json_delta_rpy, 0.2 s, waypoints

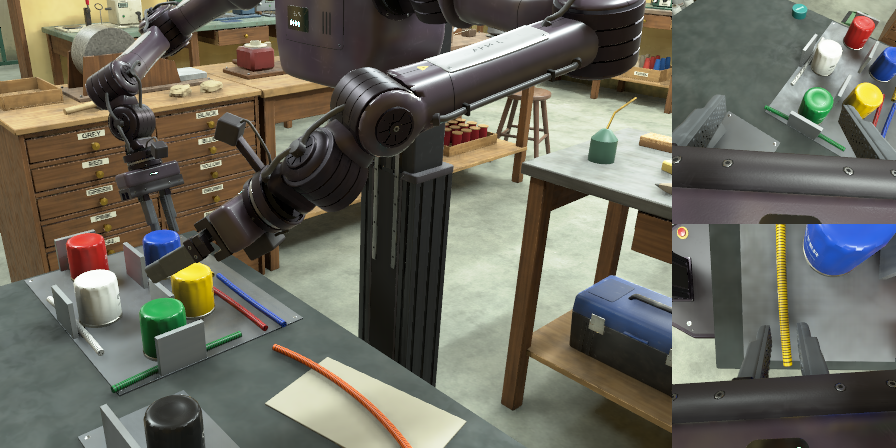R 361 -168 838, -3 37 -93, 100 8 0, 24. L 534 280 1020, 38 -73 -57, -88 -47 1, 110. Base. Camera 848 917 1355, -59 -70 -40, -77 64 1

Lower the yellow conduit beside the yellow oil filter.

{"right": {"position": {"x": -0.5, "y": 7.4, "z": -17.8}, "rotation": {"roll": 0.0, "pitch": -0.1, "yaw": 0.0}}, "left": {"position": {"x": -0.3, "y": 0.9, "z": 0.0}, "rotation": {"roll": 0.2, "pitch": 0.3, "yaw": 0.2}}, "base": {"forward": 0.6, "left": -0.3, "turn_left": 0.0}}
